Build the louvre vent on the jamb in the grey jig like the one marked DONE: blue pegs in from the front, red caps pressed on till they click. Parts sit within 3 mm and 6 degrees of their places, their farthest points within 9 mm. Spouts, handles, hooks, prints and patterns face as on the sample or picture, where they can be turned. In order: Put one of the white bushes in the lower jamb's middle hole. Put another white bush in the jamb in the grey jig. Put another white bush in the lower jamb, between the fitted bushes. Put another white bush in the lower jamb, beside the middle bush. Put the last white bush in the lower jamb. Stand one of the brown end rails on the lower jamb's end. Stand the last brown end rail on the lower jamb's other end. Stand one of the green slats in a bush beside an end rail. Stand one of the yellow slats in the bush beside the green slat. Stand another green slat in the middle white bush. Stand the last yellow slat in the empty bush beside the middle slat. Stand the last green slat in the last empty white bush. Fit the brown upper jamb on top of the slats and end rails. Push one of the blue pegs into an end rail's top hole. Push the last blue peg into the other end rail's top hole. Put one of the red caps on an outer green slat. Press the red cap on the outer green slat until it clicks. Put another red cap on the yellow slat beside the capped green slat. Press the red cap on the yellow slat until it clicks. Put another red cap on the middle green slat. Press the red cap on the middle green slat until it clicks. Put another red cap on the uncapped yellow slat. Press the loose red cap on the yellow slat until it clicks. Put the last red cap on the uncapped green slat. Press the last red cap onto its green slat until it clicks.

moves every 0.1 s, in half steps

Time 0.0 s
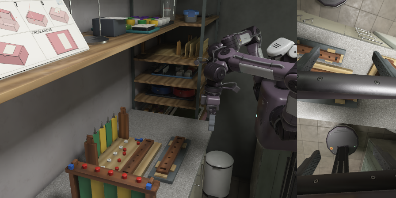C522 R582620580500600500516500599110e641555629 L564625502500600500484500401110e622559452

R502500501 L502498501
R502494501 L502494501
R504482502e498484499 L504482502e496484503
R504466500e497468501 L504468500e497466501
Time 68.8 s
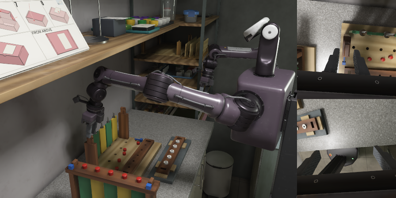C522 R582650636480596478543529586110e668581629 L434649521480598508536500593028e510575471

hold
L503498495
hold
hold
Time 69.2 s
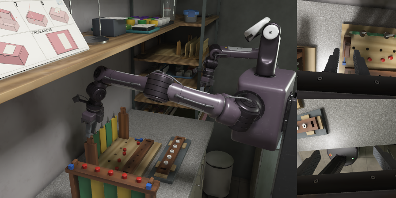C522 R582650635479595479543528586110e668581629 L434649521479597508536500593028e510575472

hold
hold
L506500496
hold
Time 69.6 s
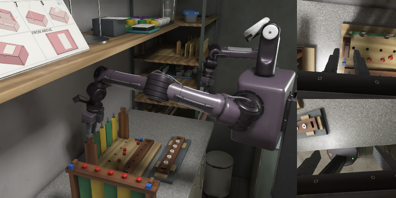C522 R582650635480595478543529586110e668581629 L435649521479597508536500593028e510575472

L504500495
hold
hold
L497508501
L492516503
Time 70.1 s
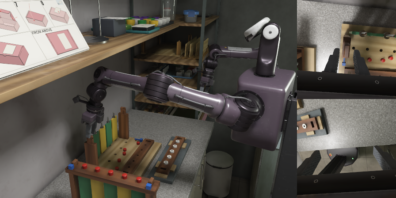C522 R582650635480595478543529586110e668581629 L434650521479597508535500593028e510576472

L488528501
L488534501
L495532502
L501522498
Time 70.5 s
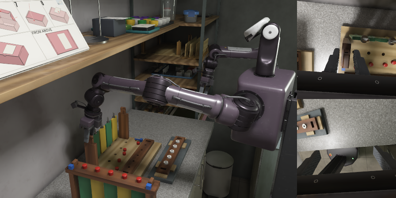C522 R582650635480595478543529586110e668581629 L432657523479597508536500593028e509580476

L504510497
L504502495
hold
L502498496500500500472
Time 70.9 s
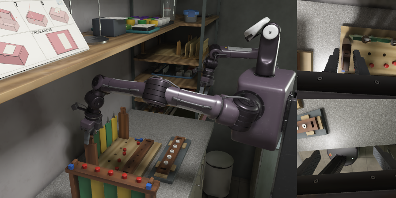C522 R582650635480595479543529586110e668581629 L432658522479597508536500593028e509581476

hold
hold
hold
L504500495
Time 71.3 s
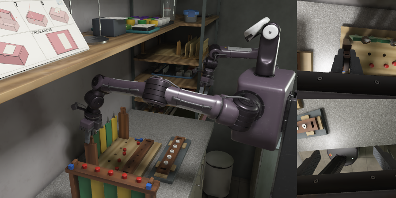C522 R582650635480595478543529586110e668581629 L431658523479597508536500593012e509581476

hold
hold
hold
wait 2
L505500494
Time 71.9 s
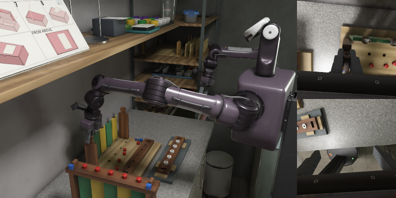C522 R582650635480595478543529586110e668581629 L431658522479597508536500593012e509581476

hold
hold
hold
L504482497
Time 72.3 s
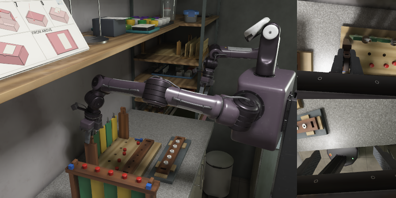C522 R582650635480595478543529586110e668581629 L432658522479597508536500593012e509581475

L504462495
L511436496
L524424496
L555442496
